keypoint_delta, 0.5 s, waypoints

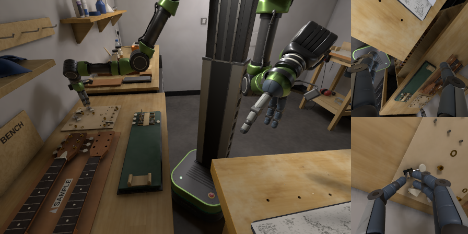R -555 502 919, 10 100 1, 61 -6 -79, 12, tips 0 -15 145, 12 14 147, -12 13 147. L 225 283 379, -24 96 -17, -78 -29 -56, 126, tips 0 75 145, 12 -74 147, -12 -74 147. Base. Camera 557, -1 56 83, 100 2 0

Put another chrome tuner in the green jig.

R501506500502500494494500506t500505500i500495500m500496500 L501500500 B500500500
